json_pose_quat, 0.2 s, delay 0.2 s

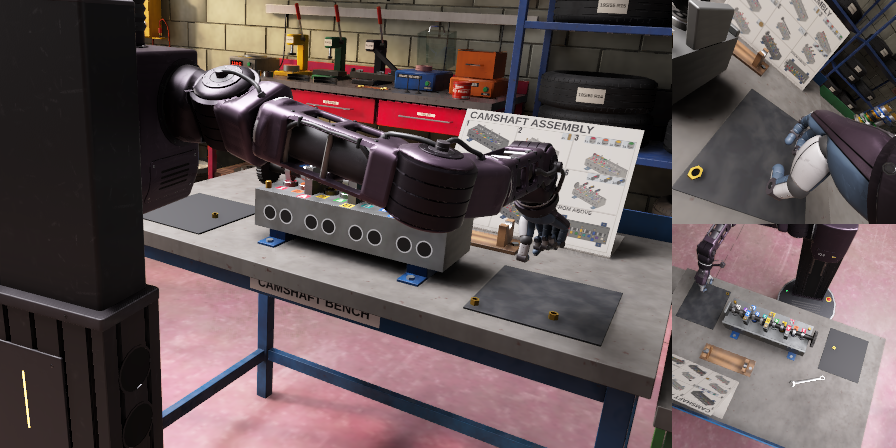R 346 -565 89, 0 1 -100, 95 -32 0, 18, tips 14 18 90, 14 61 92, 5 37 62, -8 34 56, -18 33 50. Base. Camera -676 -611 445, 89 34 -31, 37 -93 5
{"arm": {"position": [0.346, -0.565, 0.089], "rotation": [0.004, -0.814, -0.582, -0.004], "gripper": 0.018, "thumb": [0.014, 0.018, 0.090], "index": [0.014, 0.061, 0.092], "middle": [0.005, 0.037, 0.062], "ring": [-0.008, 0.034, 0.056], "little": [-0.018, 0.033, 0.050]}, "base": [0.000, 0.000, 0.000]}

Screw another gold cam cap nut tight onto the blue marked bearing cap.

{"arm": {"position": [0.331, -0.618, 0.032], "rotation": [0.002, -0.800, -0.600, 0.000], "thumb": [0.014, 0.018, 0.091], "little": [-0.018, 0.033, 0.049]}}
